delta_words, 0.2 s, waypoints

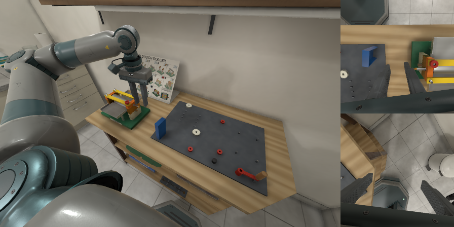R 559 362 10, 0 100 0, 29 0 -96, 128. L -140 343 431, -1 100 1, -93 -1 36, 37. Base. Head 29 44. Camera 546, 0 70 72, 100 0 0

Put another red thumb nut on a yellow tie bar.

R right 0 tipaway 0 L right 64 down 10 near 39 tipnear 1 ccw 21 B500500500 E500500
